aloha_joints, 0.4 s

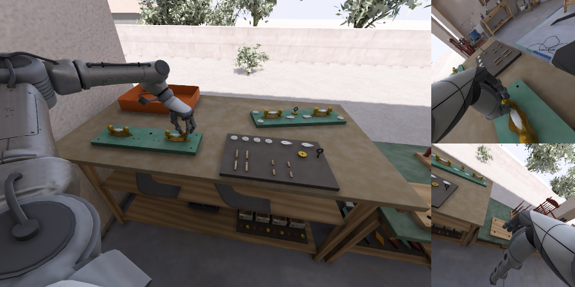R joints 16 136 -14 127 110 -36 35, 501 -450 255, 0 0 -100, 100 0 0, 104, tips 9 -10 133, 25 112 135, 7 113 135, -11 113 131. L joints 77 89 -81 92 137 -63 -70, 581 453 65, 1 0 -100, -23 97 0, 12, tips 16 -36 134, 26 -63 136, 7 -64 134, -11 -47 60. Torso joints 571. Base. Head 29 39. Camera 128 44 482, 68 38 -63, 49 -87 0
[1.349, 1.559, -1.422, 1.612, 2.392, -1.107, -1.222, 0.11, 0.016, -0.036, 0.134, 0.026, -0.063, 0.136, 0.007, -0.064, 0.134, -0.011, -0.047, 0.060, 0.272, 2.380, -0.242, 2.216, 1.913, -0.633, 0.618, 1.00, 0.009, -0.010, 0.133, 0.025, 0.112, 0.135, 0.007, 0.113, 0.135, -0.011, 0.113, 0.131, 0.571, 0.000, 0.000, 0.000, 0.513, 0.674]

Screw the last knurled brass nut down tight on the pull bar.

[1.365, 1.320, -1.357, 1.328, 2.360, -1.692, -1.882, 0.00, 0.017, -0.051, 0.130, 0.024, -0.055, 0.133, 0.007, -0.059, 0.132, -0.011, -0.047, 0.060, 0.277, 2.381, -0.247, 2.218, 1.914, -0.632, 0.617, 1.00, 0.009, -0.010, 0.133, 0.025, 0.112, 0.135, 0.007, 0.113, 0.135, -0.011, 0.113, 0.131, 0.572, 0.000, 0.000, 0.000, 0.511, 0.675]
